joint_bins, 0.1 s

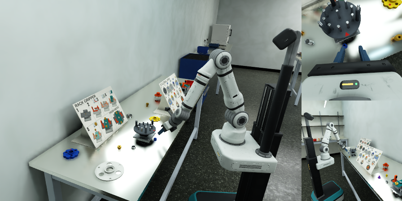R joints -13 20 135 -93 29 -41, 519 -6 67, 48 -39 -79, -64 -76 -1, 43. Torso joints 484. Base. Camera 589 1224 763, 1 -93 -36, -100 -3 4

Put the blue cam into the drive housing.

127 129 126 123 127 127 100 128 128 128 128
